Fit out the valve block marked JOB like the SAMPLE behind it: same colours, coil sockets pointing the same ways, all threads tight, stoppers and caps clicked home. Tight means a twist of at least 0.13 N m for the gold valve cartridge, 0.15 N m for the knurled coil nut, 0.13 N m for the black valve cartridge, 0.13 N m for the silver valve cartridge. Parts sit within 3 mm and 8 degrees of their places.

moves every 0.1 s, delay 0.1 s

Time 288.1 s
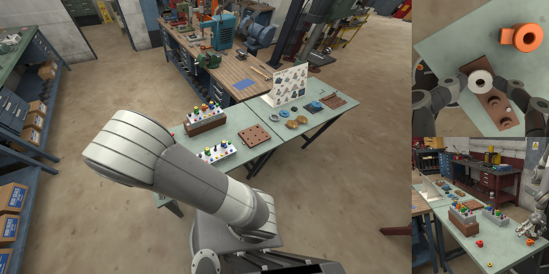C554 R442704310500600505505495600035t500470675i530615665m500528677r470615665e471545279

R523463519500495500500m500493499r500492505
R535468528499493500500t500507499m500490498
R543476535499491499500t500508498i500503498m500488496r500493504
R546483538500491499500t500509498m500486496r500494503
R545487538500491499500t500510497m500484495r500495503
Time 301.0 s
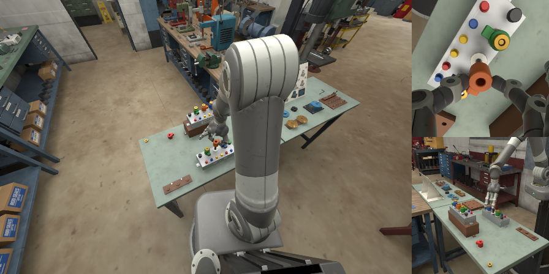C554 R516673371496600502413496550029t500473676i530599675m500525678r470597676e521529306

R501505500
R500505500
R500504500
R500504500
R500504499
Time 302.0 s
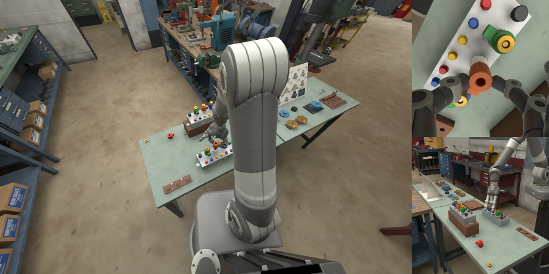C554 R516679371496600502413496550029t500473676i530599675m500525678r470597676e520531310

R500505499
R500505500
R500504500
R500504500
R500504499
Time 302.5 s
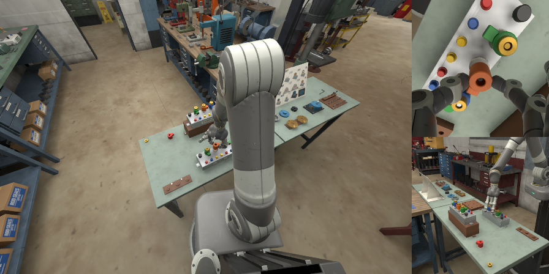C554 R516682371496600502413496550029t500473676i530599675m500525678r470597676e519532312

R500504500
R500505500
R500505500
R500505499
R500504499
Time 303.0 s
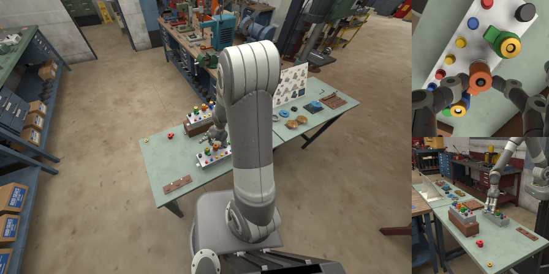C554 R516685371496600502413496550029t500473676i530599675m500525678r470597676e519534314

R500504500
R500503500
hold
hold
Rt500510497m500484495
R501499500t500502499m500496499
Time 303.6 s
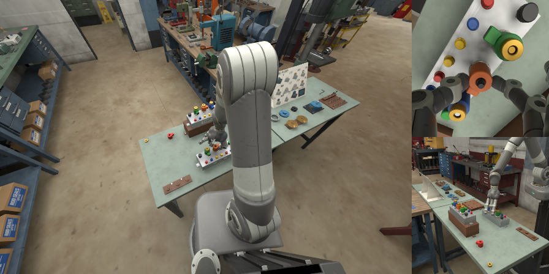C554 R516686371496600502413496550029t500473676i530599675m500525678r470597676e519535316

Rt500499500m500501500
R500498500t500498500m500502500
Rt500497500m500503500
R500498500t500495500i500503498m500505500r500503498
R500494500t500495500i500514492r500515491
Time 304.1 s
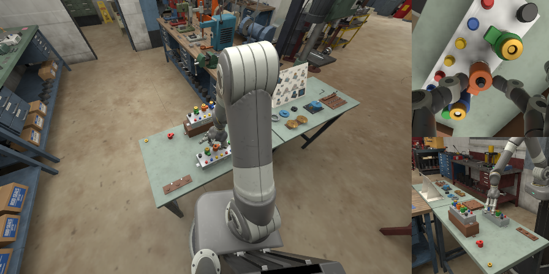C554 R516686371496600502413496550035t500470676i530599675m500528678r470597676e519534315

R500487500i500519487r500520488
R498474500i500516488r500516489
R495465500i500510492r500513490
R490468502r500505496
R485478503i500508493r500509492
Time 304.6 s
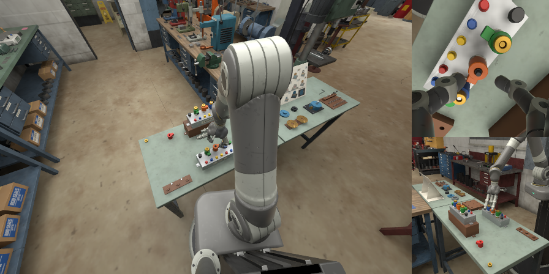C554 R515675371496600502413495550044t500465676i530615665m500532678r470616664e520530307

R487488504r500505496
R492494502i500504496r500504496
R498497501r500503497
hold
R500500500
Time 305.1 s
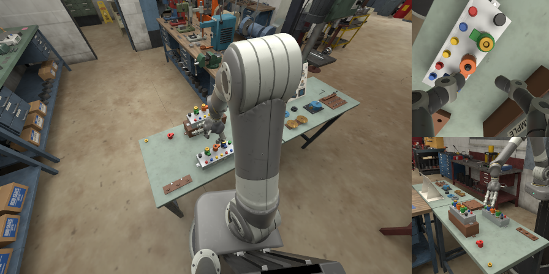C554 R510668373496600502413496550044t500465676i530620661m500532678r470624658e520528303

hold
B500500501
B502500509
B506500523
R499500500 B510500539
R498500500 B513501552
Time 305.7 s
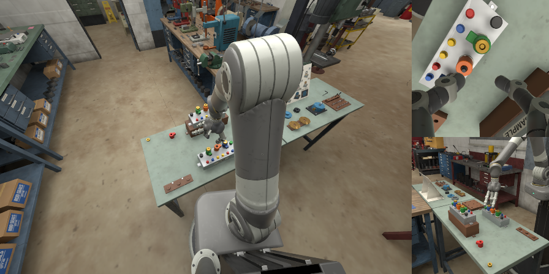C553 R510668373496600502413495550044t500465676i530620661m500532678r470625657e520528303

B515501561
R499500500 B517501565
B517501567
B516501564
B514501557
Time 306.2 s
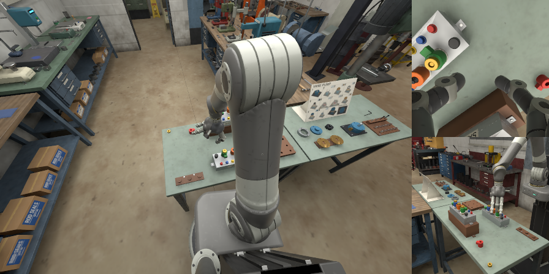C554 R509668372496600502413496550044t500465676i530620661m500532678r470625657e520528303

B512501545
B508500531
R501500500 B504500515
R502500499
hold
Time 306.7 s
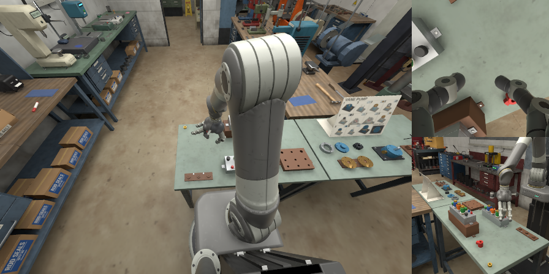C554 R510668372496600502413496550044t500465676i530620661m500532678r470625657e520528303

hold
hold
R498495502498500497500t500501500i500504496m500499500
R495492505497500495500t500504499i500503497m500493498r500498502
R485497516498500496500t500503500i500504496m500496500r500501500
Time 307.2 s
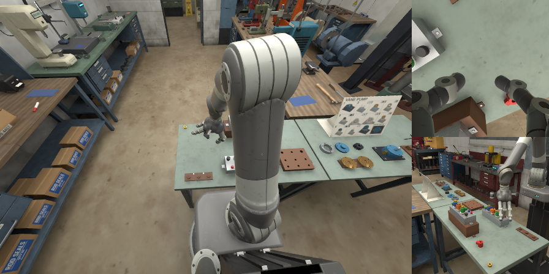C554 R509667373498600501413498550044t500465676i530620661m500532678r470625657e519528303

R476505528t500504499i500504496m500493498r500499501
R468514538t500510498i500501499m500486496r500496504
R464520542t500501500i500505495m500498500r500499500
R462522543t500499501i500503497m500506502r500502498
R462523543i500506494
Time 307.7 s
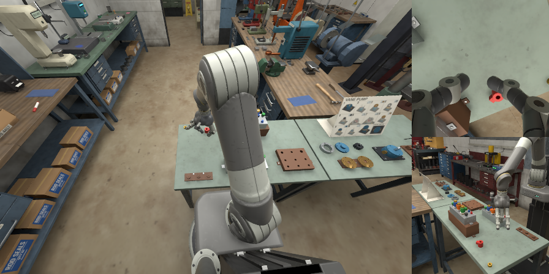C554 R496672388502600498413502550024t500472674i530618663m500520675r470621660e509538316

R462523543m500505501
R462523543i500507494
R462523543
R463523543i500504497e479548526
R466521540i500503497
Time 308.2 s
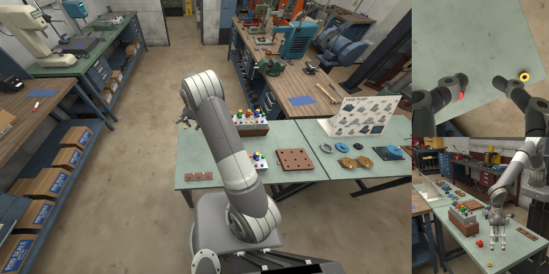C554 R475684412502600498413503550036t500470676i530622660m500528678r470624657e497561335

R469519536
R476515529
R483512522
R489507514
R494503508
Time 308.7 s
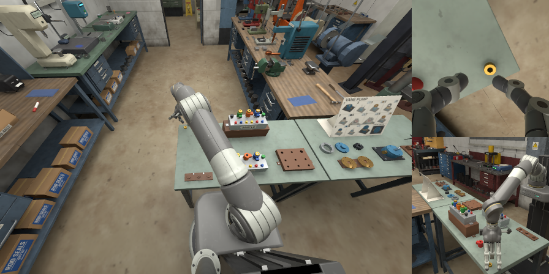C554 R460694430502600498413503550036t500470676i530625657m500528678r470624657e490586346

hold
R500500501
hold
hold
R500504501
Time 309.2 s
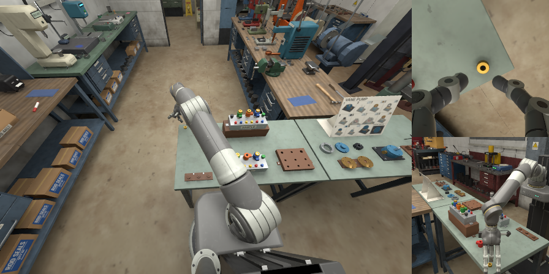C554 R458695432501600499413502550036t500470676i530625657m500528678r470624657e490590347

R499510501
R498518502
R498523502
R498523502
R499521501
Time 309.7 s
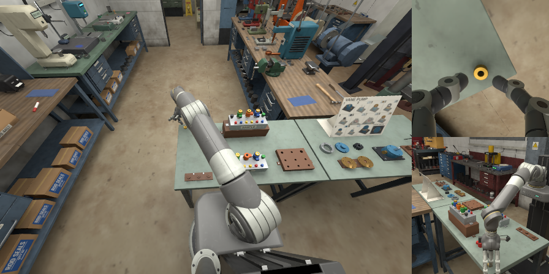C554 R457704433502600499413502550036t500470676i530625657m500528678r470624657e490595348

R499515500
R500508500
R500503500
hold
hold
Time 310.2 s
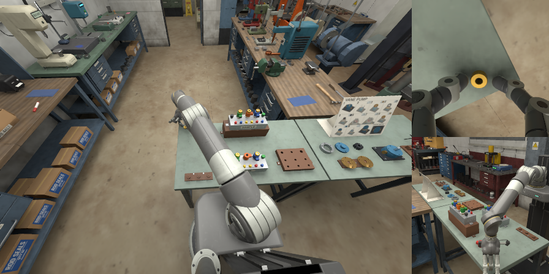C554 R457709433501600499413501550035t500470676i530625657m500528677r470624657e489601349

Rt500505500m500496501
hold
R501502499500499500500t500505500
R501502499t500505500m500495500
Rt500505500m500495500
Rt500505500m500495500
